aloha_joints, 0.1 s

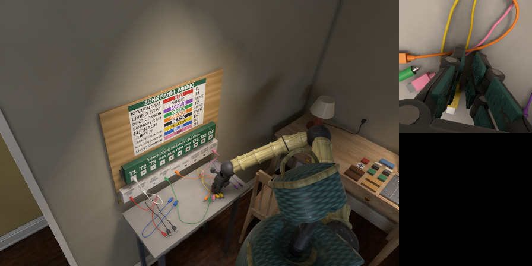R joints 104 33 53 111 -107 -50 -115, 728 -72 39, 28 9 -96, 34 -94 1, 13. Torso joints 677. Camera -235 454 1332, 72 -29 -63, -34 -94 5
[1.811, 0.568, 0.922, 1.934, -1.876, -0.874, -2.009, 0.12, 0.677]

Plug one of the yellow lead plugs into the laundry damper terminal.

[1.810, 0.567, 0.922, 1.933, -1.878, -0.873, -2.006, 0.12, 0.677]
